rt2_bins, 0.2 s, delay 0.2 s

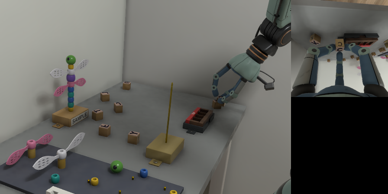R 256 -244 67, 49 16 -86, 29 90 33, 18, tips 0 -19 146, 16 10 146, -11 7 143. Base. Camera -5 760 407, 43 -84 -34, -87 -48 7

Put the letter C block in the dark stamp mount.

0 128 128 128 128 128 128 250 128 128 128 128 128 128 128 128 128 135 151 128
